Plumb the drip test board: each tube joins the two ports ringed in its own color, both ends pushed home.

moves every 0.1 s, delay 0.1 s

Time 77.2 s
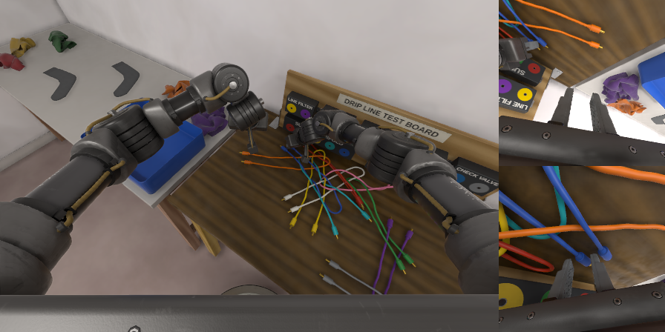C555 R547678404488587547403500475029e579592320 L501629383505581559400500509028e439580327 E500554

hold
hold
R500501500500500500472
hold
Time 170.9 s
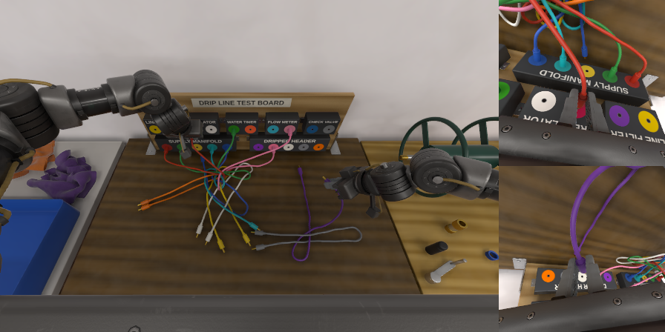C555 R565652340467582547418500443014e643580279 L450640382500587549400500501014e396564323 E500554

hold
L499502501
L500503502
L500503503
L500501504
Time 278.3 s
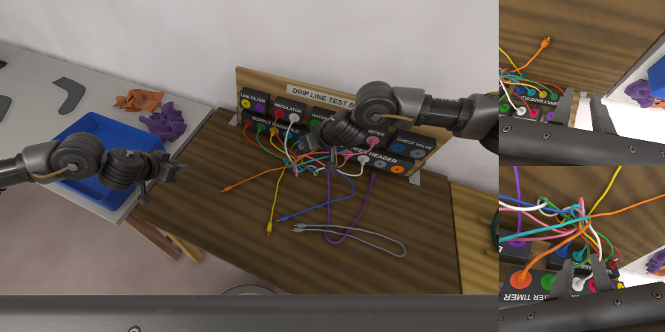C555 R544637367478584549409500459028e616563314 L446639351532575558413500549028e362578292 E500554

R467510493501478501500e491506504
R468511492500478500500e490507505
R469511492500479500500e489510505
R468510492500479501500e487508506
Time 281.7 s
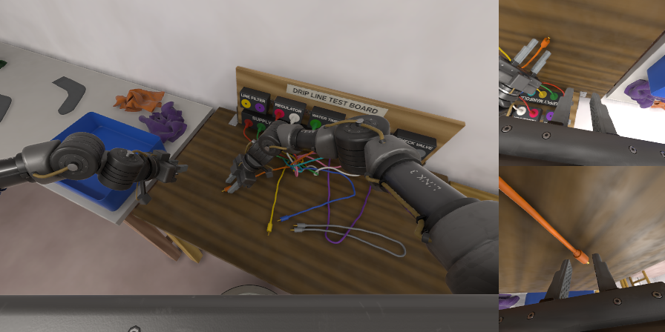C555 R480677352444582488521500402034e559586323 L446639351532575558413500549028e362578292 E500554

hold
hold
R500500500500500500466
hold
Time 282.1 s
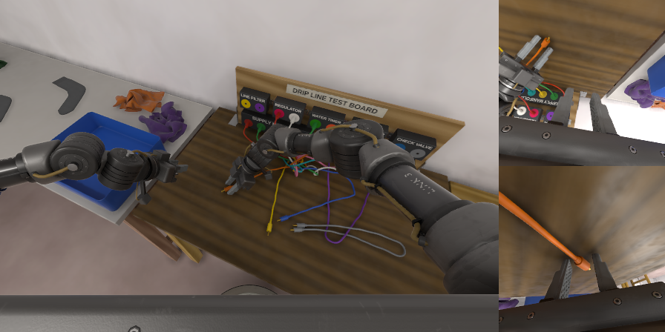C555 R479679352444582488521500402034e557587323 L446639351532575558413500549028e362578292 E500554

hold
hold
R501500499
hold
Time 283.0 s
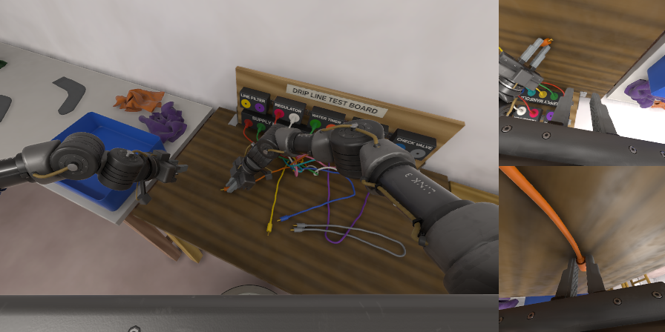C555 R479677351444582488522500402014e558586323 L446639351532575558413500549028e362578292 E500554

R478474458500491499500
R480476446500489498500
R486479443500491498500
R505482447500498499500
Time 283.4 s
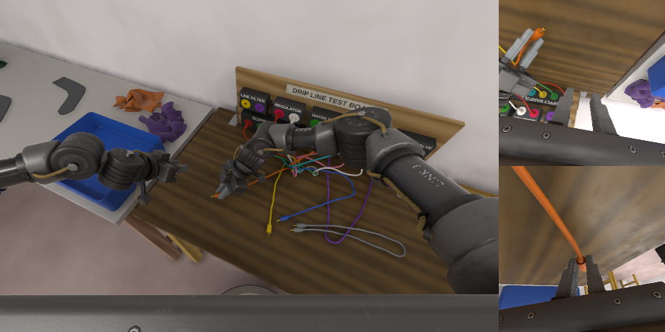C555 R471668335448583482532500405014e559580326 L446640351532575558413500549028e362578292 E500554

R525485455500506499500
R544489465500513500500e559501497
R553492474500518500500e565502492
R559494481499521500500e569504486
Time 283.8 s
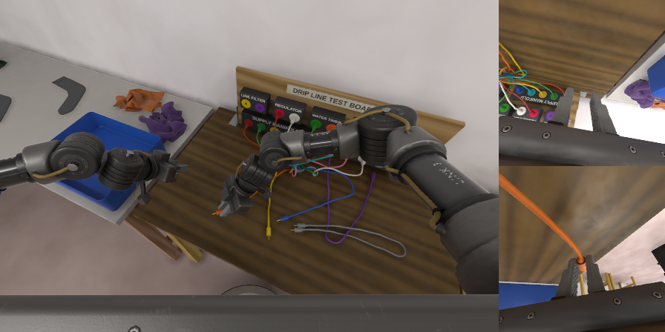C555 R481663319447584488523501403014e579580324 L446639351532575558413500549028e362578292 E500554

R559495483499521500500e567505481
R559495484500521500500e566504476
R559496484500522500500e563503472
R556495486500522500500e559503469
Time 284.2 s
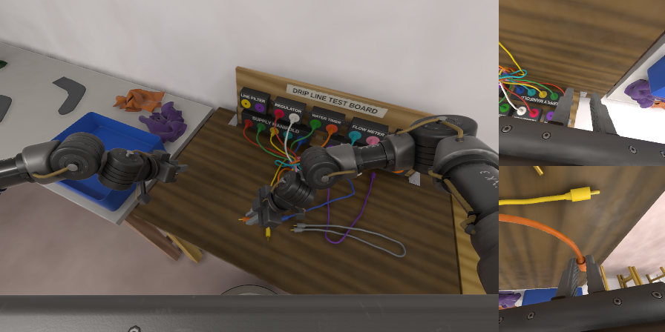C555 R501661313446584501499500400014e598581319 L446640351532575558413500549028e362578292 E500554

R554497489500522500500e555503466
R549497494500521501500e549501465
R546498497500521501500
R542498501500522501500
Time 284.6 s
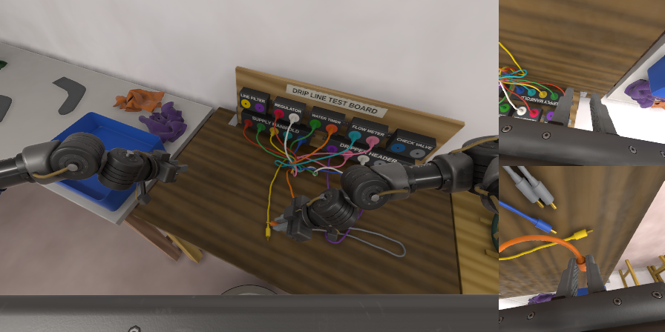C555 R524659308448584518467500406014e624582302 L446639351532575558413500549028e362578292 E500554

R541499503500522500500
R540499505500522500500
R539499504500522500500
R539498504501522500500
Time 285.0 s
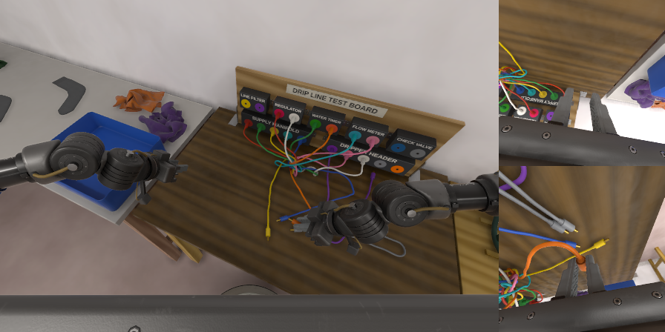C555 R540659309455583532441500419014e636581289 L446639351532575558413500549028e362578292 E500554

R539498504501522500500
R539498504501522500500e521494470
R539499504500522500500e519493472
R539499504500522500500e517493473
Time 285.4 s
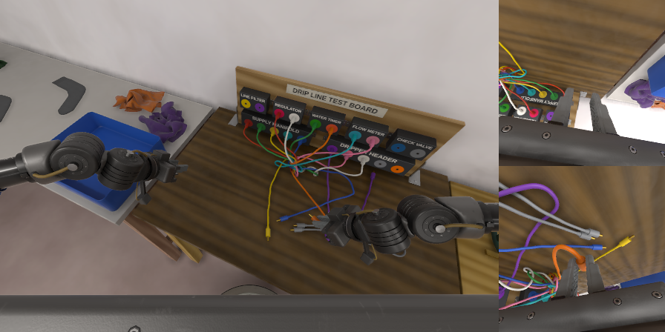C555 R555658311466583545421500439014e644580277 L446639351532575558413500549028e362578292 E500554

R540499503500522500500e515493473
R540498503501522500500e513492476
R540498503501522500500
R540499502501522500500
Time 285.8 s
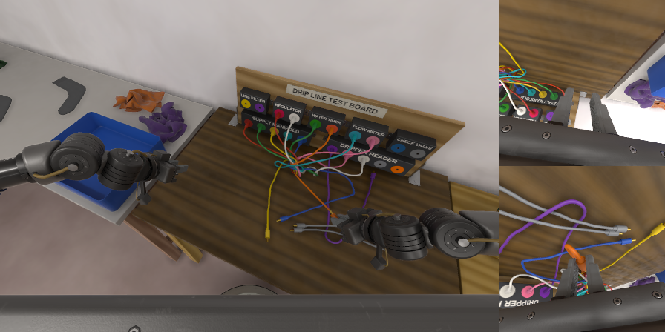C555 R568657312478582552408500461014e648578269 L446640351532575558413500549028e362578292 E500554

R539499502500522500500
R534499501500519500500
R528499501500515499500
R521500500500511499500
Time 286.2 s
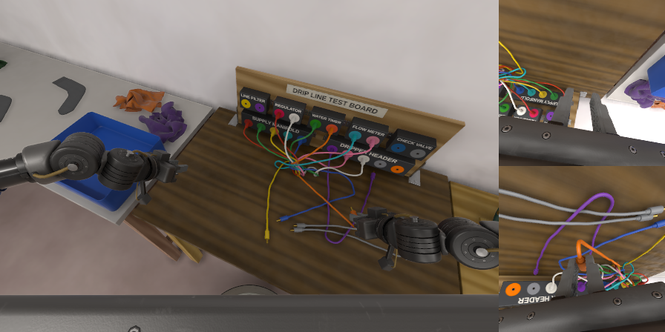C555 R584657314494582557400499491014e652574261 L446640351532575558413500549028e362578292 E500554

R514501499499507499500
R507501498
R503501498
hold
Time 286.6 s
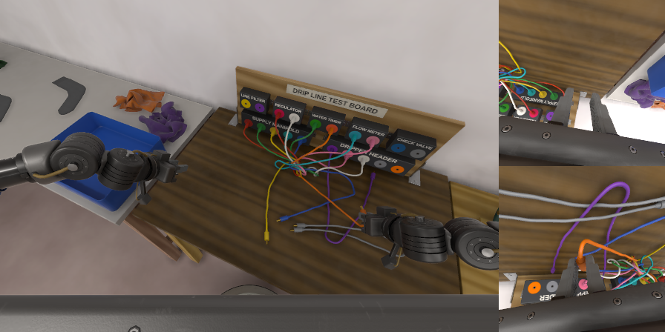C555 R588656314500582558400500500014e653573261 L446640351532575558413500549028e362578292 E500554

hold
R508502504500504500500
R519502513500508500500
R532504523499514500500
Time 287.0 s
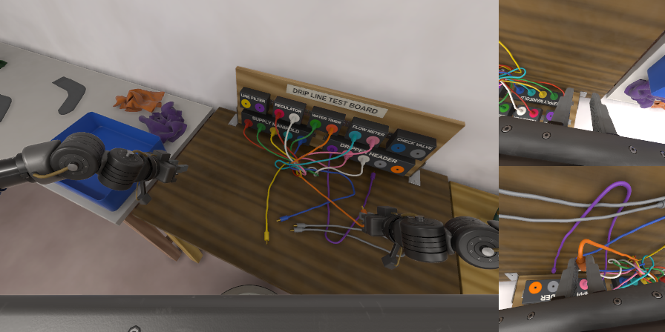C555 R590657316501581558400499503014e653572261 L446640351532575558413500549028e362578292 E500554

R541505531499517499500
R547506536499519499500e496489520
R549507537499518499500e494491519
R548507537499516500500
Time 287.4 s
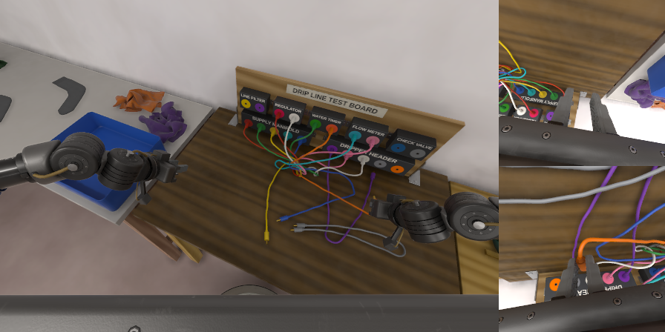C555 R606659328514582556403499525014e652568267 L446639351532575558413500549028e362578292 E500554

R546509538499513500500
R546511539500509499500
R544512539500505499500
R537510535500503499500
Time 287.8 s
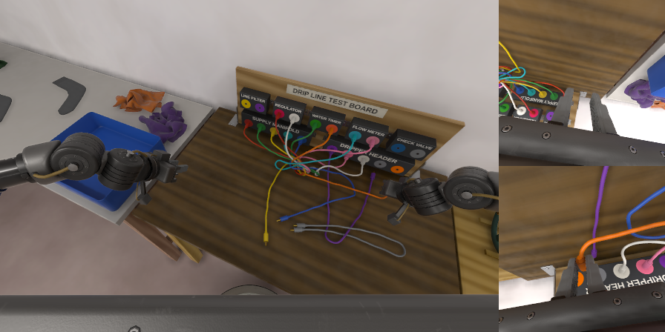C555 R623663342523582553408499540014e650568272 L446640351532575558413500549028e362579292 E500554

R530508528
R520505521
R514502514
R507501508
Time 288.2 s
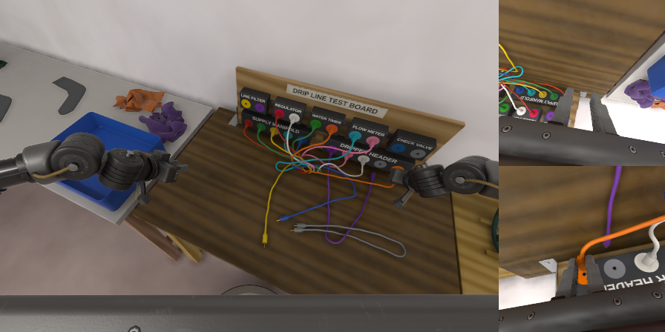C555 R633665353524582552409499542014e648570275 L446640351532575558413500549028e362578292 E500554

hold
R502501500
hold
hold
R502500500
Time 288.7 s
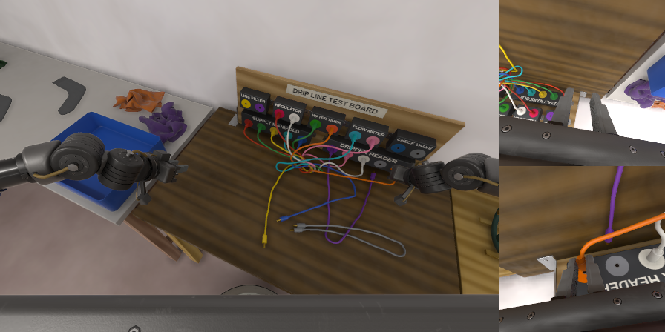C555 R634665354524582552409499542014e648570275 L446640351532575558413500549028e362578292 E500554

R504501501
R506502503
R506502505
R505501506e497498507
R505500508
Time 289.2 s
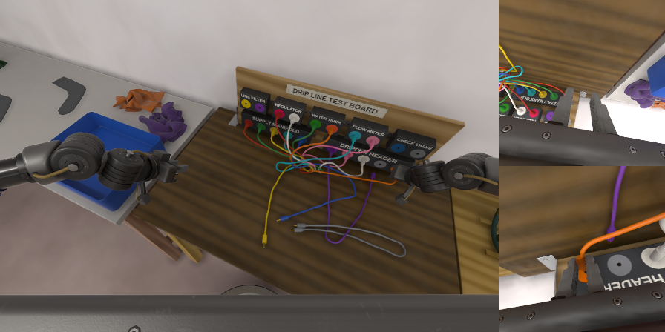C555 R635666355524582552409499542014e648570276 L446640351532575558413500549028e362578292 E500554

R506500508
R505500506
hold
R504501503
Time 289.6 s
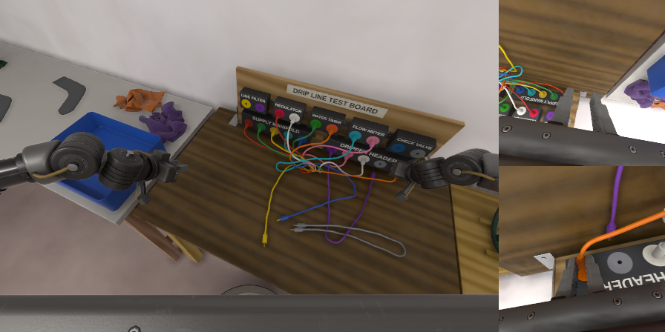C555 R637666358523582552409499542014e647569278 L446640351533575558413500549028e363578292 E500554

hold
hold
R504501502
R505501505501500499500
R506501509502500498500
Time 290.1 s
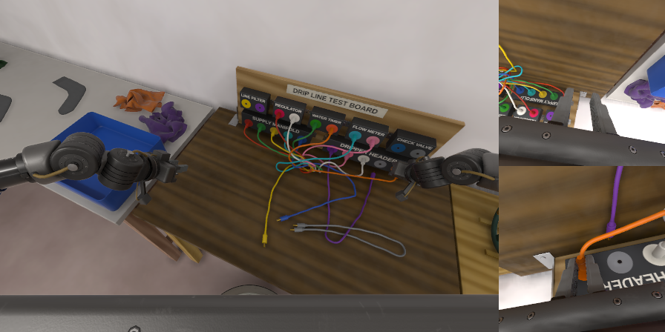C555 R637666358523582552409499542014e647569278 L446640351532575558413500549028e362578292 E500554

R507501512
R508501514502500498500
R508501514
hold
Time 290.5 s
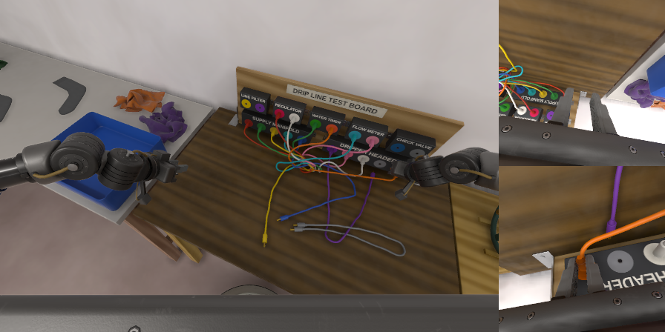C554 R638666361524582552409499542014e647570280 L446639351533574558413500549028e363579293 E500554

hold
hold
R503501504
R500500499
R500500498
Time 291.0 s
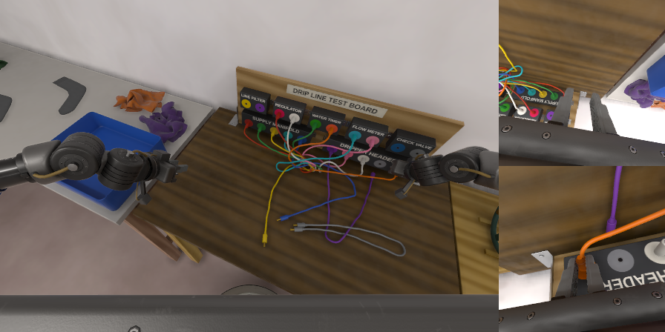C554 R637666360524582552409500542014e646570280 L446639351532574558413500549028e362578292 E500554

hold
R499500499501499499500
hold
hold
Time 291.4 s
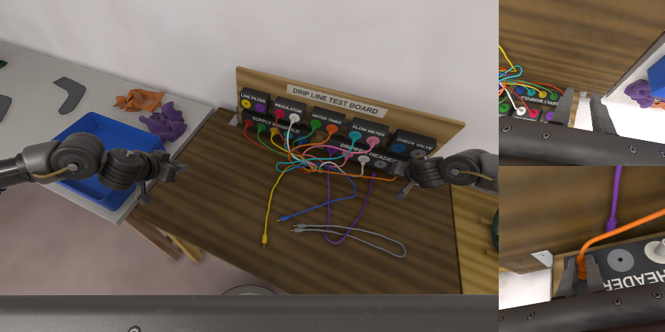C555 R637666359525581554410499543014e647570278 L446640351532575558413500549028e362578292 E500554

hold
R499500499500499499514
hold
hold
hold
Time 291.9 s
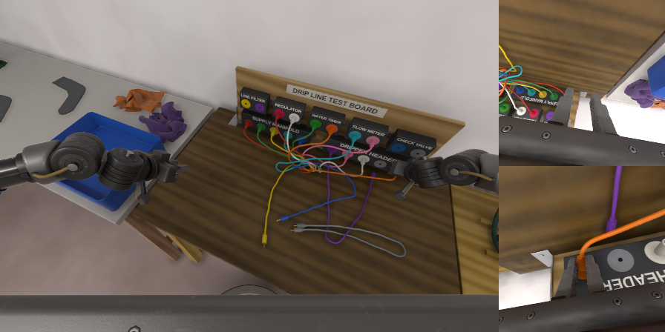C555 R637666359525581554410500543016e647570278 L446640351532575558413500549028e362578292 E500554

hold
hold
R497496497
R495488491
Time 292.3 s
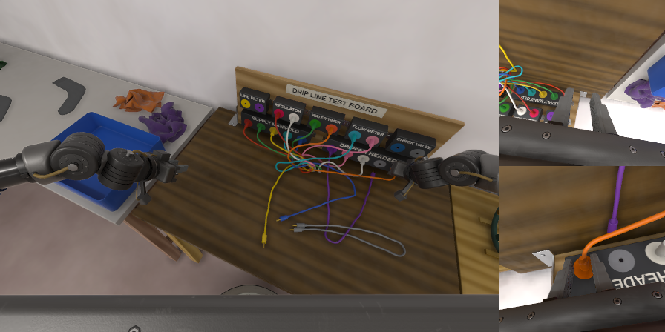C555 R637666359525580554409500542028e647570278 L446640351532575558413500549028e362578292 E500554

R489479481501498500500
R480473470502495500500
R470478464503493499500
R462490464505494498500
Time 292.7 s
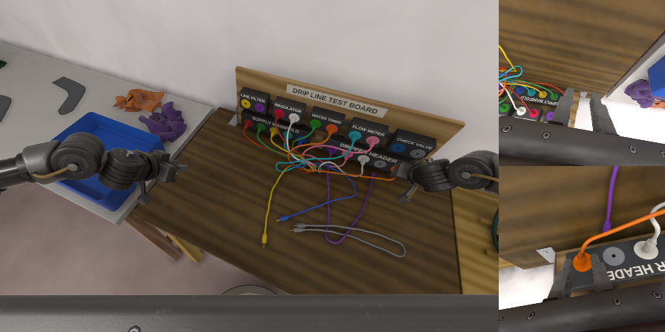C555 R633659353524580555408500540028e650567272 L446640351532575558413500549028e362578292 E500554

R459510473507496497500e500512495
R459526484510499497500e491527508
R469538498510503496500e482537521
R484544513510507496500
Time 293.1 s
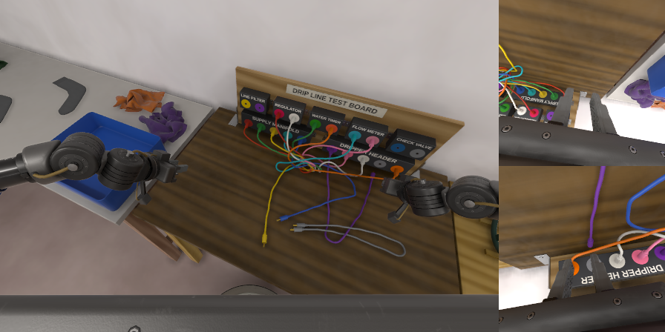C555 R618660343523574563406500534028e651570269 L446639351532575558413500549028e362578292 E500554

R498538525508507497500
R507526530505504498500
R511512528
R510505521
